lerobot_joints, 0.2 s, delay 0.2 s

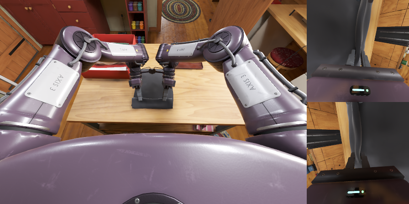R joints 91 -3 -141 52 -71 71 49, 424 -65 33, -67 14 -73, 73 1 -68, 18. L joints 91 -2 -142 52 -72 71 48, 426 78 31, -67 -14 -73, -74 -1 68, 18. Torso joints 710. Base. Head 0 63. Camera 100 0 604, 46 0 -89, 0 -100 0
{"right_j1.pos": 90.9, "right_j2.pos": -3.1, "right_j3.pos": -141.2, "right_j4.pos": 52.2, "right_j5.pos": -70.7, "right_j6.pos": 71.2, "right_j7.pos": 49.2, "right_grip.pos": 16, "left_j1.pos": 90.9, "left_j2.pos": -1.9, "left_j3.pos": -141.6, "left_j4.pos": 52.3, "left_j5.pos": -71.5, "left_j6.pos": 70.7, "left_j7.pos": 48.2, "left_grip.pos": 16, "t1.pos": 709.7, "forward.pos": 0.0, "left.pos": 0.0, "turn_left.pos": 0.0, "pan.pos": 0.0, "tilt.pos": 63.0}

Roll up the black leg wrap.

{"right_j1.pos": 94.0, "right_j2.pos": 4.1, "right_j3.pos": -130.6, "right_j4.pos": 60.4, "right_j5.pos": -71.7, "right_j6.pos": 57.2, "right_j7.pos": 53.4, "right_grip.pos": 25, "left_j1.pos": 94.0, "left_j2.pos": 5.6, "left_j3.pos": -131.1, "left_j4.pos": 60.7, "left_j5.pos": -71.9, "left_j6.pos": 56.9, "left_j7.pos": 52.3, "left_grip.pos": 25, "t1.pos": 709.7, "forward.pos": 0.1, "left.pos": 0.1, "turn_left.pos": 0.0, "pan.pos": 0.0, "tilt.pos": 63.0}
